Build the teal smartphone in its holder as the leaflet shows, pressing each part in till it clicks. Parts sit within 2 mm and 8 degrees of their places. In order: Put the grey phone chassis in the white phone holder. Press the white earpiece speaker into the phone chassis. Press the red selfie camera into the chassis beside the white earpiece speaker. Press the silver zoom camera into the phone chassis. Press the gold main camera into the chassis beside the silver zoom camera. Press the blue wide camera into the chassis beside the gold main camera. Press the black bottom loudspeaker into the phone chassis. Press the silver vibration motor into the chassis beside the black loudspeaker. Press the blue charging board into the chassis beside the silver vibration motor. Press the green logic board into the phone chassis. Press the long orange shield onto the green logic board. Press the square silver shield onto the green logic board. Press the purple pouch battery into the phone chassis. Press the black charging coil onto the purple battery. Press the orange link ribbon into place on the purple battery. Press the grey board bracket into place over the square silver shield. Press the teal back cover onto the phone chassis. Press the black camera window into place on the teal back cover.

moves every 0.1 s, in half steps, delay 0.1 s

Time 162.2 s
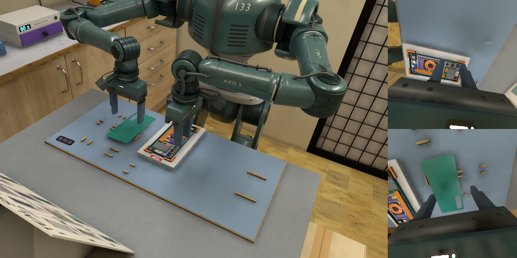C538 R461644445497600495410500544084e412596503 L505634411501600500454500411041e578583396

R508512498 L601462465500500500500
R500508500 L601466465
L600474463
L600482463
L600488463500498498500
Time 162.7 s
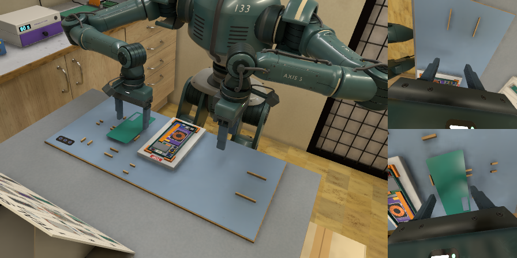C538 R464647444497600494410500544084e413599501 L533624401500600500454500411060e607578398

L596494464
L581500470e569492539
L564500476
L540502486
L519506493
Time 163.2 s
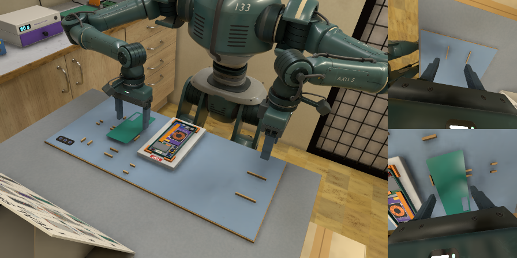C538 R464647444497600493410500544084e413598501 L557623392500600500455500411060e629577409

L507508496
L502506500
L500504500
hold
hold
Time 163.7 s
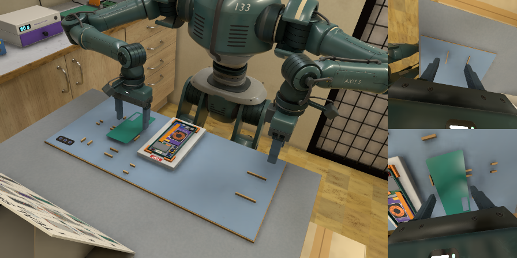C538 R464647444497600493410500544084e413598501 L559624391501600500455500411060e631577410

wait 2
R500504498
R498508499
R498510499
R498512500
R500512500
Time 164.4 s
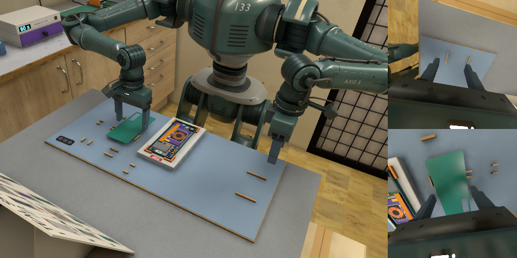C538 R463648443497600493410500544084e413599501 L559624391501600500455500411060e630577410

R500508500
R500504500
hold
hold
R500500500500500500485
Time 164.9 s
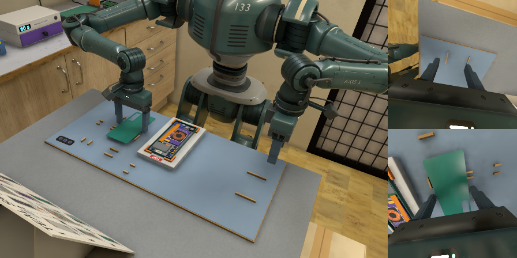C538 R463650443497600493410500544084e413599502 L559624391501600500455500411060e630577410

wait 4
R500500498500500500493
R500500498500500500504
R500500500
hold
hold
hold
